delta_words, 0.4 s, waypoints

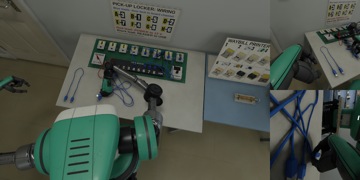R -230 1047 324, -64 72 -28, 40 1 -92, 0, tips 10 37 122, 17 58 124, 7 45 63, -10 42 56, -22 42 51. L -632 846 298, 60 79 -11, -25 5 -97, 9, tips 15 -29 124, 15 -64 126, 7 -43 74, -10 -40 66, -21 -39 59. Base. Camera 1061, 0 95 32, 100 0 0

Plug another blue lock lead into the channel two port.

R left 2 up 3 tipaway 0t507519492i502480492m500500500r500500500l500500500 L right 0 open 1t500500500i501499500m500500500r500500500l501500500 B500500500
